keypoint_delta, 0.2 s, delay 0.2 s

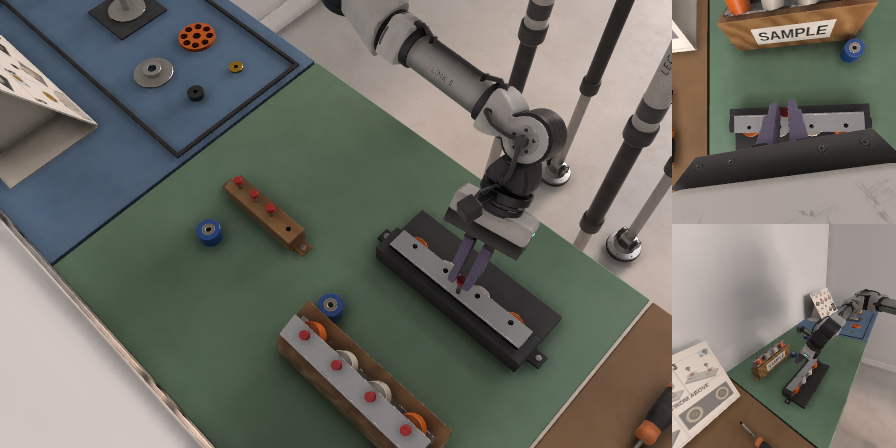R 143 864 418, -34 82 -46, -81 -1 58, 12. Base. Camera 986, -4 86 51, 100 4 0

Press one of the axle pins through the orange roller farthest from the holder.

R564506468500499502518499485 B500500500
